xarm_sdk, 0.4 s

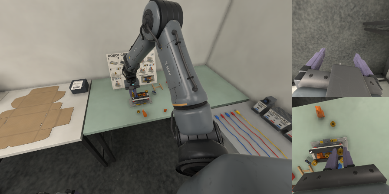R 321 -653 908, 0 0 -100, 93 37 0, 20. L 488 -49 775, 0 0 -100, 0 -100 0, 94. Base. Head -84 44. Camera 169 -82 1447, 8 -72 -69, -99 -10 0
right.set_servo_cartesian([321.3, -653.2, 908.2, -179.8, -0.3, 111.9])
right.set_gripper_position(178)
left.set_servo_cartesian([487.5, -48.9, 774.6, -180.0, 0.0, 0.0])
left.set_gripper_position(850)
base.move(0.0, 0.0, 0.0)
head.move(-84.0, 43.9)

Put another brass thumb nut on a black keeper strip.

right.set_servo_cartesian([321.6, -653.6, 905.3, -179.8, -0.3, 111.7])
right.set_gripper_position(4)
left.set_servo_cartesian([487.5, -49.1, 774.7, -180.0, 0.0, 0.0])
